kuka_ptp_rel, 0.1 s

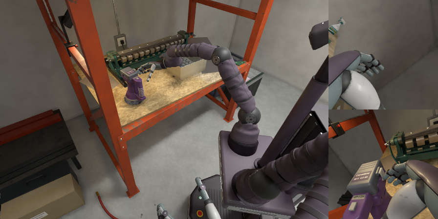R joints 4 29 -36 74 74 35 -20, 729 -465 216, 60 60 -53, 71 -71 0, 114, tips 15 -24 137, 21 110 140, 4 110 140, -13 110 136, -28 111 118. L joints 46 -31 -13 128 93 65 -33, 385 379 414, 73 -68 8, -67 -73 -10, 114, tips 15 24 137, 21 -109 141, 4 -109 141, -13 -110 136, -28 -111 118. Torso joints 528. Camera 392 591 922, 13 -72 -68, -99 -17 -1

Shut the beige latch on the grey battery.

R: PTP_REL {A1 1.59, A2 -0.14, A3 0.84, A4 0.45, A5 1.94, A6 0.43, A7 -2.33}
